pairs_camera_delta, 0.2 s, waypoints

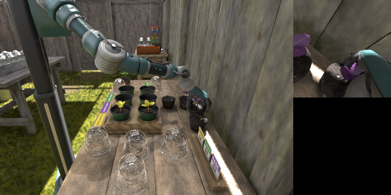R 259 55 846, 2 90 44, 100 -6 7, 70, tips 15 7 125, 21 91 125, 4 91 126, -13 87 122, -28 89 109. Base. Camera 470, -1 -90 -43

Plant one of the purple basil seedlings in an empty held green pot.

position x=-4 y=-14 z=-5 grip=-15 thumb thumb_x=+0 thumb_y=+6 thumb_z=+0 index index_x=+0 index_y=-3 index_z=+0 middle middle_x=+0 middle_y=-3 middle_z=+0 ring ring_x=+0 ring_y=-1 ring_z=+0 little little_x=+0 little_y=+1 little_z=+0 | base forward=+0 left=+0 turn_left=+0.0
